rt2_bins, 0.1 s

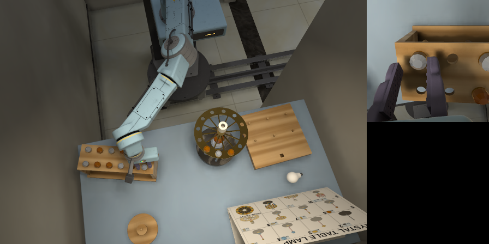R 755 -280 926, 30 -2 -95, -7 -100 0, 31. Base. Camera 996 -148 1947, -35 6 -94, 21 98 -2

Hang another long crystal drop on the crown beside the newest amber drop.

0 128 128 122 128 128 128 145 128 128 128
